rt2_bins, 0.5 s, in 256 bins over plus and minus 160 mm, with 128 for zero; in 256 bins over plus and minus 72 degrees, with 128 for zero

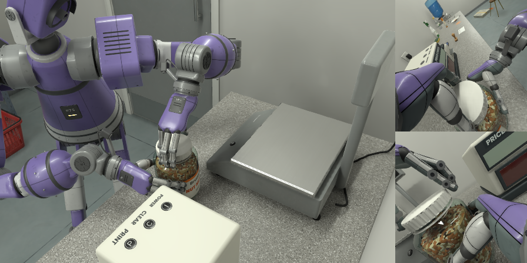R 343 282 78, -29 89 -35, 95 31 0, 96, tips 15 -18 121, 21 102 124, 4 102 125, -12 99 122. L 340 295 165, 0 1 -100, -82 57 0, 96, tips 15 13 123, 21 -103 125, 3 -105 126, -12 -106 122. Camera 1013 260 735, -78 11 -62, 17 98 -4

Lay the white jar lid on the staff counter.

0 128 128 128 128 128 128 17 128 128 128 128 128 128 128 128 128 128 128 128 128 129 128 128 128 31 0 128 127 128 128 128 128 129 127 128 128 128 128
